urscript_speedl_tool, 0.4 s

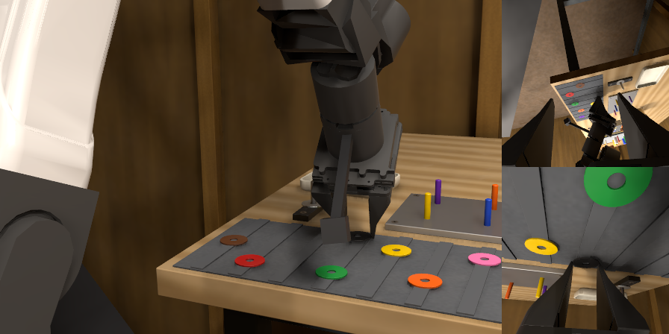R 107 232 660, 21 79 58, -94 0 34, 28. L -225 67 774, 52 84 -14, 48 -16 87, 75. Camera 249, -1 24 97, 100 3 0

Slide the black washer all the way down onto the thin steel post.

speedl(in_tool([-0.110, 0.039, -0.078, -0.02, 0.02, 0.02]), a=5) # right
rq_move(169) # right
speedl(in_tool([0.000, 0.000, 0.000, 0.00, 0.00, 0.00]), a=5) # left
rq_move(0) # left
